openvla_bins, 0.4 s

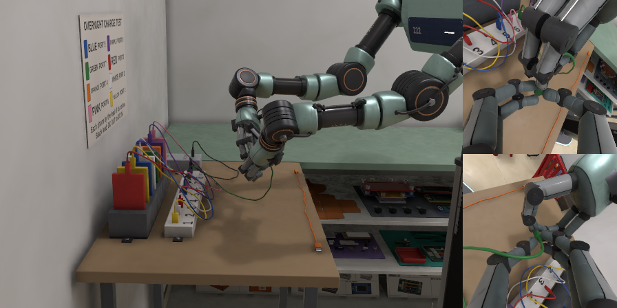R 55 17 1312, 9 89 -45, -46 -36 -81, 4, tips 0 -12 146, 12 9 147, -12 8 146. L 70 43 1306, -14 48 86, 80 -46 39, 5, tips 0 12 129, 12 -12 131, -12 -8 130. Base. Camera 1398, 1 -96 -27

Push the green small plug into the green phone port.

129 129 128 128 128 128 1 128 128 128 128 130 128 128 123 128 128 128 128 128 128 128 0 128 128 128 128 128 128 128 128 128 128 128 128
